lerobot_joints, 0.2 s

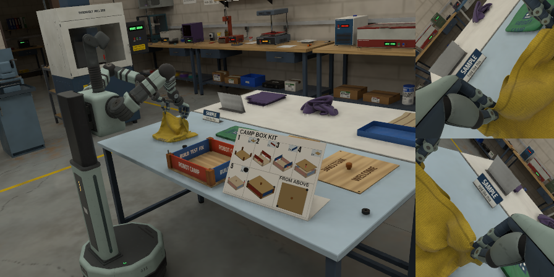R joints 127 22 47 107 36 8 -18, 541 -70 948, -3 10 -99, 98 22 0, 0, tips 13 32 105, 17 41 105, 5 40 106, -11 38 103. L joints 122 33 56 110 44 11 -26, 536 109 949, -2 -10 -99, -98 21 0, 0, tips 12 -32 105, 20 -40 105, 2 -41 106, -10 -38 102. Torso joints 707. Base. Camera -758 -1953 1613, 58 74 -34, 76 -64 -10
{"right_j1.pos": 126.5, "right_j2.pos": 22.0, "right_j3.pos": 47.2, "right_j4.pos": 107.1, "right_j5.pos": 36.2, "right_j6.pos": 8.4, "right_j7.pos": -18.0, "right_grip.pos": 0, "right_thumb_x.pos": 12.7, "right_thumb_y.pos": 31.6, "right_thumb_z.pos": 105.0, "right_index_x.pos": 17.4, "right_index_y.pos": 40.7, "right_index_z.pos": 105.0, "right_middle_x.pos": 4.9, "right_middle_y.pos": 39.9, "right_middle_z.pos": 105.6, "right_ring_x.pos": -10.6, "right_ring_y.pos": 37.7, "right_ring_z.pos": 102.6, "left_j1.pos": 121.7, "left_j2.pos": 33.5, "left_j3.pos": 55.6, "left_j4.pos": 109.7, "left_j5.pos": 44.3, "left_j6.pos": 11.0, "left_j7.pos": -25.9, "left_grip.pos": 0, "left_thumb_x.pos": 12.0, "left_thumb_y.pos": -31.9, "left_thumb_z.pos": 105.1, "left_index_x.pos": 19.6, "left_index_y.pos": -40.5, "left_index_z.pos": 105.1, "left_middle_x.pos": 1.9, "left_middle_y.pos": -41.1, "left_middle_z.pos": 105.5, "left_ring_x.pos": -10.4, "left_ring_y.pos": -38.3, "left_ring_z.pos": 102.1, "t1.pos": 706.9, "forward.pos": 0.0, "left.pos": 0.0, "turn_left.pos": 0.0}

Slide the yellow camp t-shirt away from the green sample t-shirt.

{"right_j1.pos": 126.5, "right_j2.pos": 21.9, "right_j3.pos": 47.2, "right_j4.pos": 107.0, "right_j5.pos": 36.2, "right_j6.pos": 8.3, "right_j7.pos": -18.0, "right_grip.pos": 0, "right_thumb_x.pos": 15.6, "right_thumb_y.pos": 55.3, "right_thumb_z.pos": 95.1, "right_index_x.pos": 16.1, "right_index_y.pos": 27.3, "right_index_z.pos": 99.2, "right_middle_x.pos": 4.3, "right_middle_y.pos": 32.9, "right_middle_z.pos": 101.9, "right_ring_x.pos": -10.5, "right_ring_y.pos": 38.5, "right_ring_z.pos": 102.5, "left_j1.pos": 121.7, "left_j2.pos": 33.4, "left_j3.pos": 55.6, "left_j4.pos": 109.7, "left_j5.pos": 44.3, "left_j6.pos": 11.1, "left_j7.pos": -25.9, "left_grip.pos": 0, "left_thumb_x.pos": 15.5, "left_thumb_y.pos": -56.6, "left_thumb_z.pos": 93.9, "left_index_x.pos": 15.3, "left_index_y.pos": -26.3, "left_index_z.pos": 97.9, "left_middle_x.pos": 3.7, "left_middle_y.pos": -34.2, "left_middle_z.pos": 102.0, "left_ring_x.pos": -10.4, "left_ring_y.pos": -38.4, "left_ring_z.pos": 102.0, "t1.pos": 707.0, "forward.pos": 0.0, "left.pos": -0.1, "turn_left.pos": 0.0}
